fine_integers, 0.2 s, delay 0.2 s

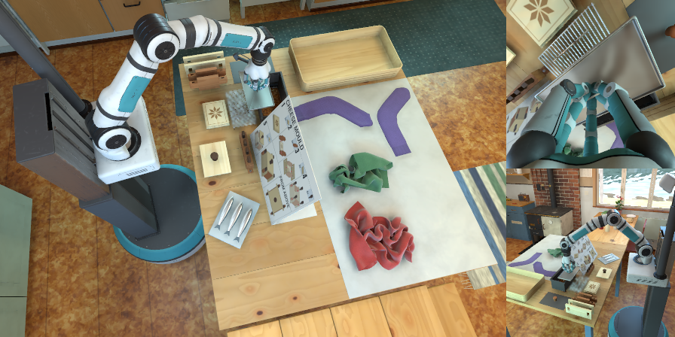R 626 155 153, -9 0 -100, 99 -13 -9, 13, tips 0 -10 146, 10 -2 148, 9 14 147, -8 15 147, -8 -1 151. Base. Camera 335 -633 1252, 14 36 -92, 95 -32 2
62593,15503,15335,-23134,-20297,1024,1302,0,-996,14581,977,-184,14753,856,1421,14700,-840,1477,14728,-803,-79,15054,0,0,0

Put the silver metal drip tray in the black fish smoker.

68991,13692,13452,-23158,-20311,928,28,0,-670,14392,577,217,14452,510,791,14390,-605,805,14408,-299,499,14743,-3,-23,-3
